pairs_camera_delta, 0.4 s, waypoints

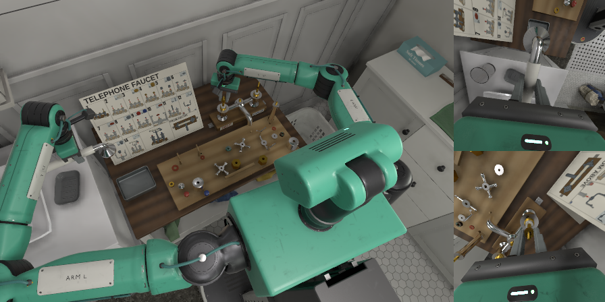R -13 -228 1212, -7 47 88, -97 -22 5, 19. L -456 14 862, -7 46 88, 49 78 -38, 23. Base. Camera 1141, 7 -46 -88

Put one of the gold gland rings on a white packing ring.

R: position x=-3 y=+15 z=+29 rotation rx=+0.0 ry=-0.1 rz=+0.1 grip=-19 | L: position x=+0 y=+0 z=-1 rotation rx=+0.0 ry=+0.0 rz=+0.0 grip=-23 | base forward=+0 left=+0 turn_left=+0.0
